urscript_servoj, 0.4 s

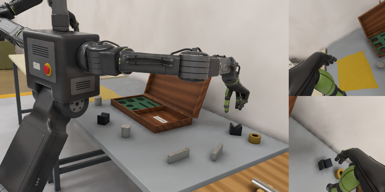R joints 98 74 -106 84 76 -49 29, 540 -496 140, -1 0 -100, 98 -21 -1, 66, tips 15 7 124, 23 88 126, 6 87 125, -10 40 66, -21 39 59. L joints 46 111 -6 118 111 -84 24, 310 397 405, 0 0 -100, -100 0 0, 96, tips 15 12 123, 21 -106 124, 4 -106 125, -13 -107 122, -28 -104 102. Torso joints 454. Base. Camera -559 -951 522, 72 63 -29, 67 -74 4
servoj([1.7183, 1.2910, -1.8457, 1.4711, 1.3295, -0.8603, 0.5043]) # right
rq_move(80) # right
set_thumb([0.015, 0.007, 0.124]) # right
set_index([0.023, 0.088, 0.126]) # right
set_middle([0.006, 0.087, 0.125]) # right
set_ring([-0.010, 0.040, 0.066]) # right
set_little([-0.021, 0.039, 0.059]) # right
servoj([0.8090, 1.9455, -0.0998, 2.0644, 1.9328, -1.4607, 0.4243]) # left
rq_move(0) # left
set_thumb([0.015, 0.012, 0.123]) # left
set_index([0.021, -0.106, 0.124]) # left
set_middle([0.004, -0.106, 0.125]) # left
set_ring([-0.013, -0.107, 0.122]) # left
set_little([-0.028, -0.104, 0.102]) # left
set_torso([0.454])
set_base([0.000, 0.000, 0.0000])

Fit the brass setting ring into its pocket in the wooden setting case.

servoj([1.5852, 1.1888, -1.8675, 1.0513, 1.6408, -0.6874, 0.1243]) # right
rq_move(78) # right
set_thumb([0.015, 0.006, 0.124]) # right
set_ring([-0.010, 0.040, 0.067]) # right
servoj([0.8059, 1.9458, -0.0963, 2.0633, 1.9333, -1.4616, 0.4243]) # left
set_base([0.000, 0.000, 0.0001])
